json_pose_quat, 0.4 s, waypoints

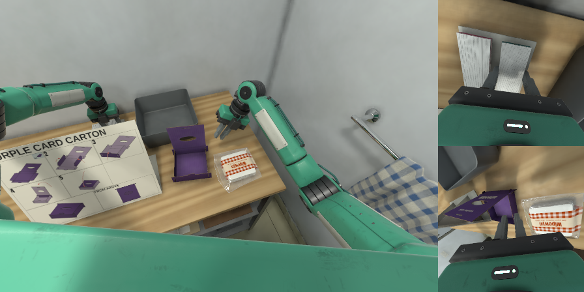R 582 40 139, -18 47 -86, 16 -85 -50, 16. L 677 550 32, 1 0 -100, 40 -91 1, 52. Base. Camera 130 8 696, 58 4 -81, 8 -100 0
{"right": {"position": [0.582, 0.040, 0.139], "rotation": [0.253, -0.959, -0.104, 0.068], "gripper": 0.016}, "left": {"position": [0.677, 0.550, 0.032], "rotation": [0.003, 0.978, 0.207, 0.004], "gripper": 0.052}, "base": [0.000, 0.000, 0.000]}

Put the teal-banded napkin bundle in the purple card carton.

{"right": {"position": [0.581, 0.040, 0.140]}, "left": {"position": [0.672, 0.519, 0.118], "rotation": [0.004, 0.980, 0.201, 0.004], "gripper": 0.042}}
